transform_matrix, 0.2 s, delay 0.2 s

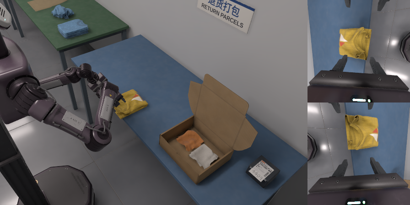R 519 -107 961, 47 14 -87, 88 -3 48, 70. L 523 43 962, 47 -16 -87, -88 2 -48, 70. Base. Camera -7 -1057 2042, 46 55 -70, 79 -61 4
right matrix: -0.044 0.879 0.475 0.519 0.990 -0.025 0.139 -0.107 0.134 0.476 -0.869 0.961; gripper: 0.070
left matrix: -0.092 -0.879 0.469 0.523 -0.987 0.018 -0.159 0.043 0.131 -0.477 -0.869 0.962; gripper: 0.070
base: 0.000 0.000 0.000

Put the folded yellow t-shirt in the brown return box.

right matrix: -0.093 0.735 0.672 0.512 0.989 -0.013 0.150 -0.084 0.119 0.678 -0.725 0.927
left matrix: -0.126 -0.736 0.665 0.514 -0.985 0.015 -0.170 0.054 0.115 -0.677 -0.727 0.929
